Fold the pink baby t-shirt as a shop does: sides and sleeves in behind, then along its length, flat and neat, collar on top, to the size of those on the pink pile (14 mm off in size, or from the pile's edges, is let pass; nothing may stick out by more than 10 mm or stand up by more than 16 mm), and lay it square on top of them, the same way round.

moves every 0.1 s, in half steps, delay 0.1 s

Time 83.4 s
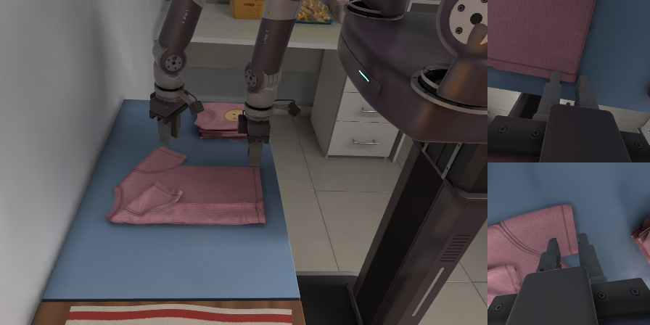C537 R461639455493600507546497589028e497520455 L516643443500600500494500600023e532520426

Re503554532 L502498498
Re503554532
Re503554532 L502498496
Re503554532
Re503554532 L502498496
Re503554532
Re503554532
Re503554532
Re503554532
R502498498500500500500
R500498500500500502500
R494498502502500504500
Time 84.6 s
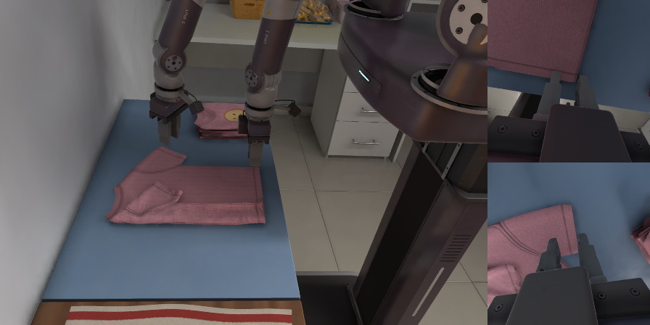C537 R461639455493600507546497589028e497520455 L516643442500600500494500600023e532520426

R486496505503502508500
R476496504503502512500
R468496503503502516500
R464496501503500518500
R458494495498500522500
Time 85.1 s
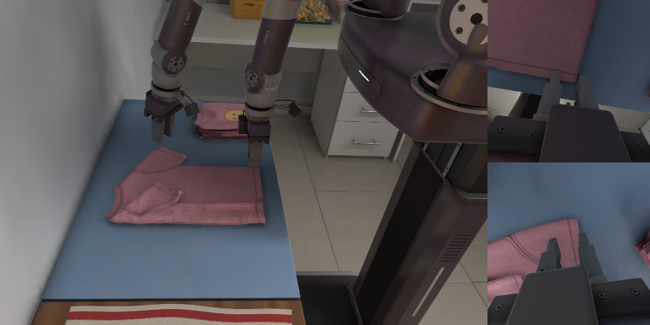C537 R454639457482598509547500588028e497521455 L516643442500600500494500600023e532520426

R457492487494500522500
R458492479490500521500
R458492471486498521500
R465490463482496519500
R471490460481494515500
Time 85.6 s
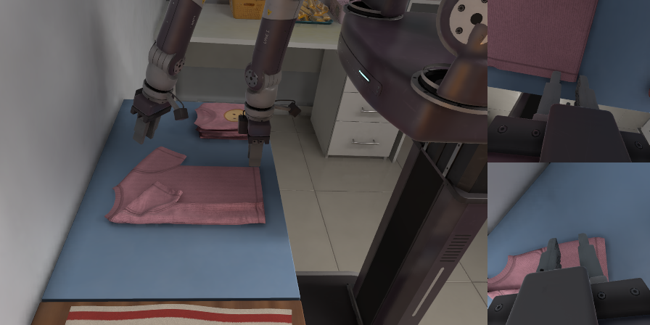C537 R443637451466594499544517588028e496522455 L516643442500600500494500600023e532520426

R481492458479492508500
R495494459478492502500
R509496463479492492500
R522502470483492485500
R533506483490492479500e508512507
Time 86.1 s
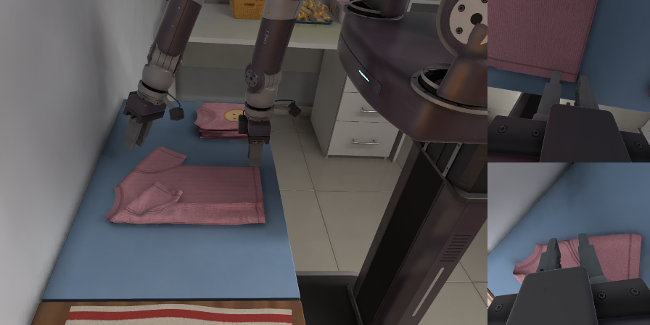C537 R442637441467592480539532586028e496523456 L516643442500600500494500600023e532520426

R541510495496494478500e508512507
R546512508502498476500e508512507
R541506517506500476500e504506506 Le496496502
R540506527512502477500e494500504
R535506535516502479500e502506504
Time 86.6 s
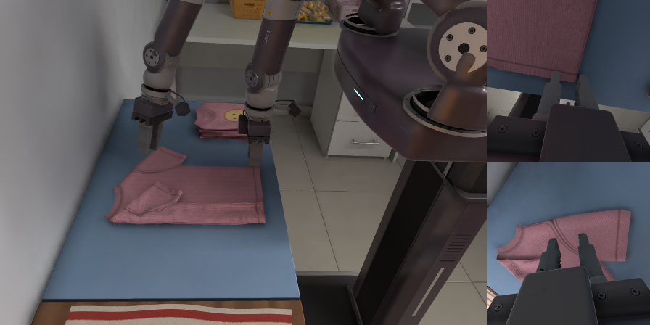C537 R453640444488598482543522588028e497525458 L516643442500600500494500600023e532520426

R529504538517502483500e496500502
R529510540519504485500e508514503
R515496535517504491500e498498502
R520504530515504491500e510514503
R506494523512502497500e496496500
